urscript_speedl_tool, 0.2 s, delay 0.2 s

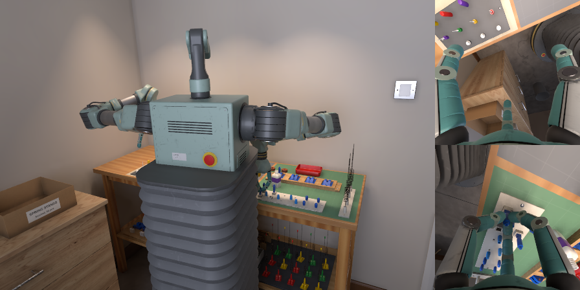R 168 600 1231, -1 100 0, 61 0 80, 6, tips 0 -12 146, 8 5 146, -10 6 146. L -337 408 1424, 0 100 0, 93 0 -37, 142, tips 0 82 147, 71 -41 147, -71 -41 147. Base. Camera 1446, -1 30 96, 100 5 0

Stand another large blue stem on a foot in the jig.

speedl(in_tool([-0.008, 0.006, -0.109, 0.00, 0.00, 0.00]), a=5) # right
rq_move(255) # right
set_thumb([0.000, 0.000, 0.000]) # right
set_index([0.000, 0.000, 0.000]) # right
set_middle([0.000, 0.000, 0.000]) # right
speedl(in_tool([0.000, 0.000, 0.000, 0.00, 0.00, 0.00]), a=5) # left
rq_move(0) # left
set_thumb([0.000, 0.000, 0.000]) # left
set_index([0.000, 0.000, 0.000]) # left
set_middle([0.000, 0.000, 0.000]) # left
set_base([0.000, 0.000, 0.00])
